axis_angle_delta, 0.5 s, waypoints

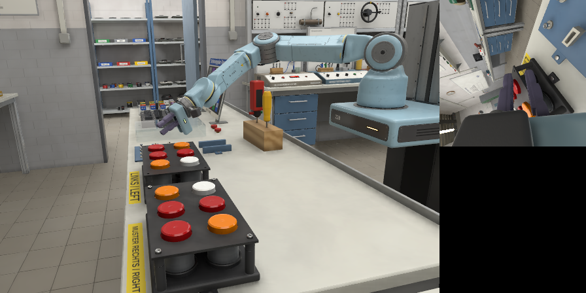R 785 -74 113, 82 36 -45, -34 -32 -88, 18. Base. Camera 831 952 335, -21 -94 -28, -97 23 -3

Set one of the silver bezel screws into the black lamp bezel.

position: 3.9 -6.6 -1.8; rotation: 0.81 0.38 -0.44 54.9
base: 0.0 0.0 0.0
